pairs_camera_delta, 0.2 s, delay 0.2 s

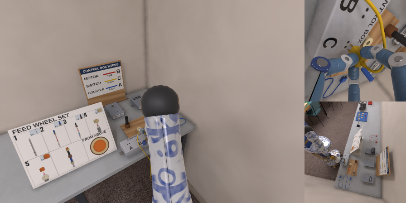R -34 184 897, -35 33 88, -42 -89 17, 10, tips 0 -3 143, 17 7 145, -17 7 146. Base. Head -33 35. Camera 1527, 0 -82 -57

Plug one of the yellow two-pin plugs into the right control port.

position x=+0 y=+8 z=+5 rotation rx=-0.1 ry=+0.1 rz=+0.0 grip=-10 thumb thumb_x=+0 thumb_y=+11 thumb_z=-7 index index_x=-23 index_y=-10 index_z=-13 middle middle_x=+24 middle_y=-11 middle_z=-14
